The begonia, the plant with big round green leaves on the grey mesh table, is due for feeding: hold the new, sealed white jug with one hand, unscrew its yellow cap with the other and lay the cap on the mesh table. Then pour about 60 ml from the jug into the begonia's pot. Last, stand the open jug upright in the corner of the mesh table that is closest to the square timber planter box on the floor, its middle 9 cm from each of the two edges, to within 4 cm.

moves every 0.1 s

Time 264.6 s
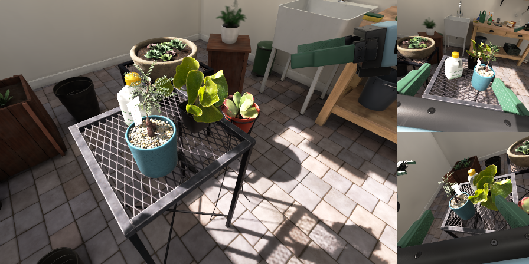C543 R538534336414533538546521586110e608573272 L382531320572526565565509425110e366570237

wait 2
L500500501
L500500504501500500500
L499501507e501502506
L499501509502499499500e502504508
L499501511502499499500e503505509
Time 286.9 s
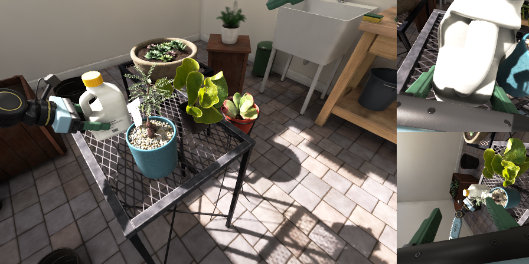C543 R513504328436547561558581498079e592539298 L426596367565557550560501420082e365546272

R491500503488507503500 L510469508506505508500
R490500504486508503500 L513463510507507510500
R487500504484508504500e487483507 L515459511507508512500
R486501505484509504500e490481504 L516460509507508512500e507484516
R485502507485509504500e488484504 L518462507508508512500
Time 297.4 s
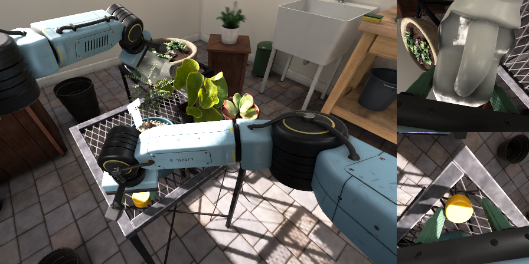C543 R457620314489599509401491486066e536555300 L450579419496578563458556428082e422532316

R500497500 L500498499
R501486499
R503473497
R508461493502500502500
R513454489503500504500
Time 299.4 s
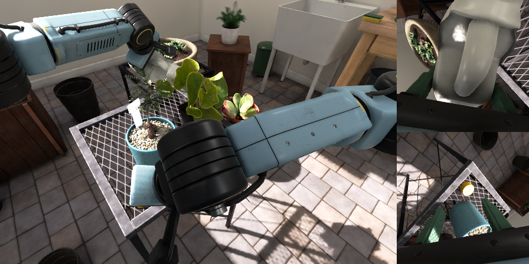C543 R478585296464588531407469482066e567541305 L455576415491575566454555430082e420529316

L512490490504500504500e501489501
L510490493504500504500e501492500
L506491495503500504500e501495500
L504493497503501504500e502495501
L503493498503500504500
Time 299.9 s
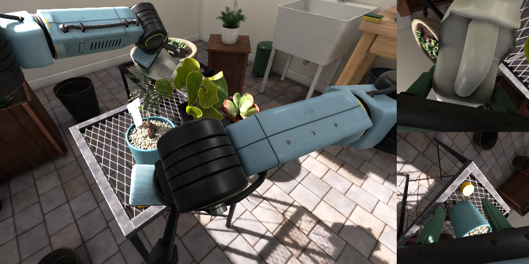C543 R478584296464588531407469482066e567541305 L460571411484569571449556435082e421525316

L503492497503500503500
L503492498503500503500
L501495499
hold
hold
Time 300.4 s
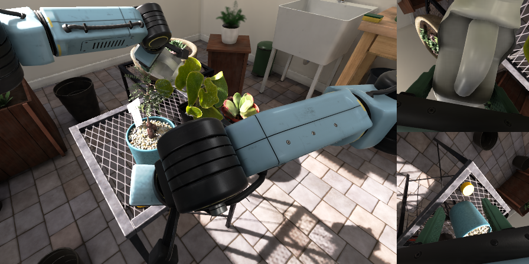C543 R478584296464588531407469482066e567541305 L461569410481566573446555436082e421524316

hold
L500499499501500500500
hold
hold
hold
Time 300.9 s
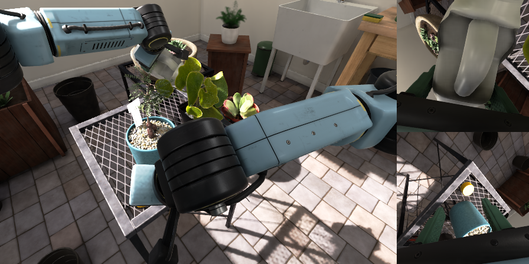C543 R478584296464588531407469482066e567541305 L461569410481565573446556437082e421524316

hold
hold
hold
hold
hold
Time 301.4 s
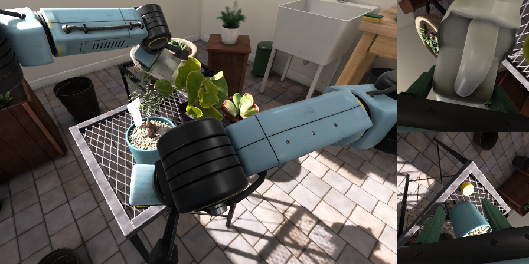C543 R478584296464588531407469482066e567541305 L461569410481565573446555437082e421524316

hold
hold
hold
hold
hold
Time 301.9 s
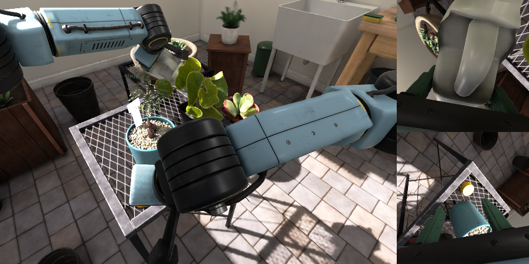C543 R478584296464588531407469482066e567541305 L461569410481565573446556437082e421524316

hold
hold
hold
hold
hold
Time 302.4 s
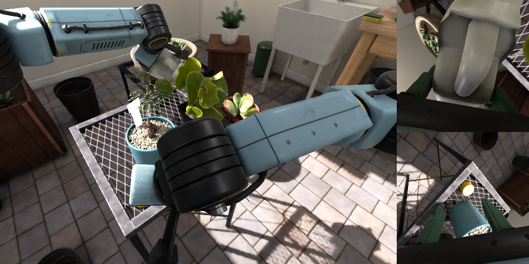C543 R478584296464588531407469482066e567541305 L461569410481565573446556437082e421524316

hold
hold
L501499500500500499500
L500503500498501496500
L498509501495501492500
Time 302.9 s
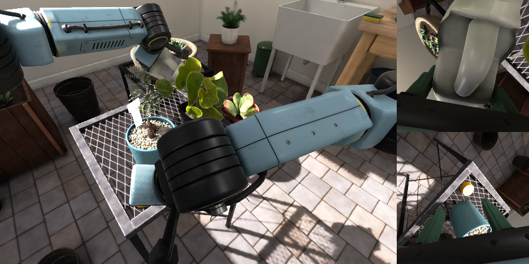C543 R478584296464588531407469482066e567541305 L461570410483567572447556436082e421525316

L492513505492500489500
L488514508490500487500
L483513512490500486500
L478509515490499486500
L475508510490498486500
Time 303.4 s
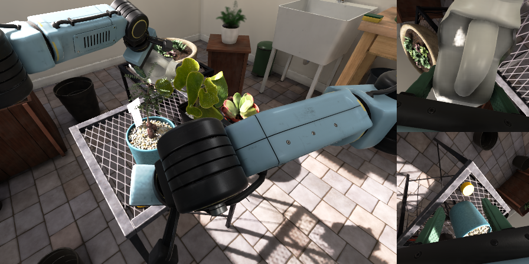C543 R478584296464588531407469482066e567541305 L454577416500581558460554426082e422531316

L474509502491498485500
L472509489492497486500
L470510478491495486500
Re499500500 L469510469491494485500e451506484
L469511464491494485500e446507478
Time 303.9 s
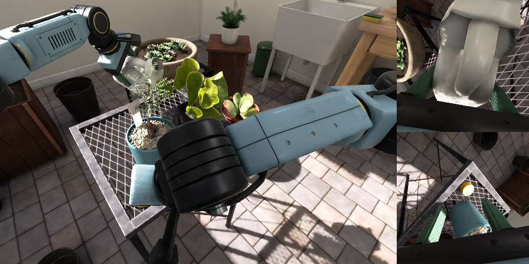C543 R478585296464588531407469482066e567541305 L439583409520588544480548414082e408536312

L470511461492494486500e448509475
L471512460491494486500e454508474
L471510462491494485500
L473510464491494485500
L477509470492494485500
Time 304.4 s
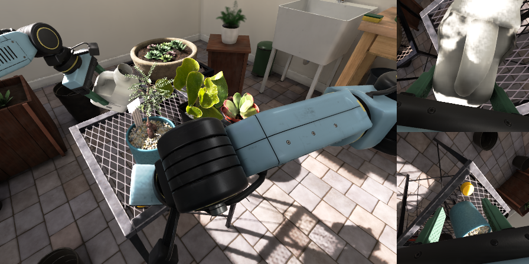C543 R478584296464588531407469482066e568541305 L423589389539586533501536407082e385540298

L481508476492494484500
L486506483493494484500
L489505488493494485500
L492503491494494485500
L493503493495494484500
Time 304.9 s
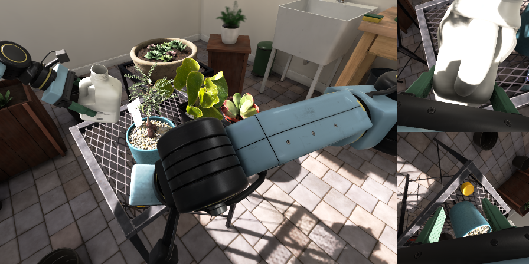C543 R478584296464588531407469482066e567541305 L416592380559576527519520404082e378545291

L493503494495494484500
L493503496495494484500
L494506497495494485500
L495510497496494487500
L497516497497496491500
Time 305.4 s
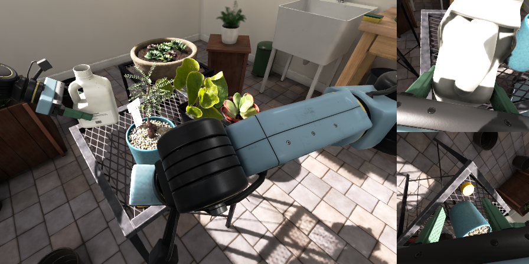C543 R478584296464588531407469482066e567541305 L412596378575559529533503406082e378551289

L498520498498498495500
L499523499
L500522500
L500522500
L500519500
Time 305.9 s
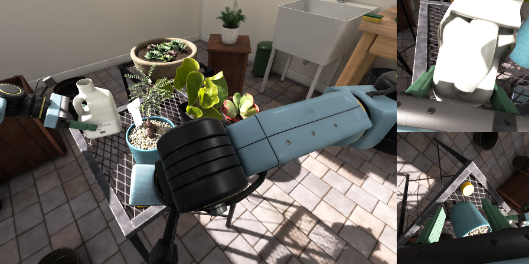C543 R478584296464588531407469482066e567541305 L412608378577557529535500406082e383558291

L500511499
hold
L500500499
hold
L500501500500500500528
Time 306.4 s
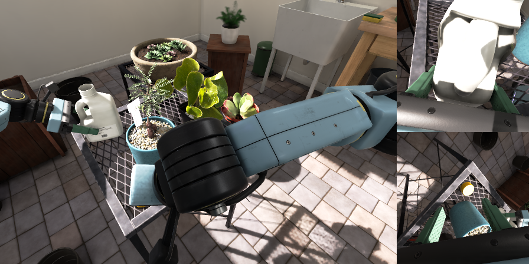C543 R478584296464588531407469482066e567541305 L412611378577556529535500406082e384559291

hold
L498501499
L491493496499501500500
L482483493e490486495
L475469491
